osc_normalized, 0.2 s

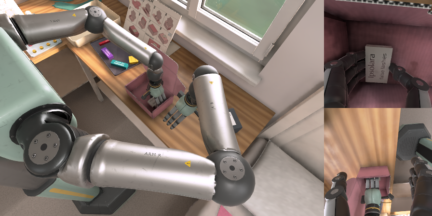R 483 -264 980, -2 21 -98, -100 0 2, 126, tips 0 -76 145, 23 74 147, 0 74 147, -23 74 147. L 519 -55 809, -1 0 -100, 1 100 0, 45, tips 0 31 145, 23 -32 147, 0 -32 147, -23 -31 147. Base. Camera 148 -462 1696, 36 33 -87, 72 -69 3

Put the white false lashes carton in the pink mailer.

[0.000, 0.000, 0.000, 0.000, 0.000, 0.000, -1.00, 0.000, 0.000, 0.000, 0.000, 0.000, 0.000, 0.000, 0.000, 0.000, 0.000, 0.000, 0.000, -0.001, -0.003, -0.035, 0.000, 0.000, 0.000, 0.52, 0.000, 0.000, 0.000, 0.000, 0.000, 0.000, 0.000, 0.000, 0.000, 0.000, 0.000, 0.000, 0.000, 0.000, 0.000]
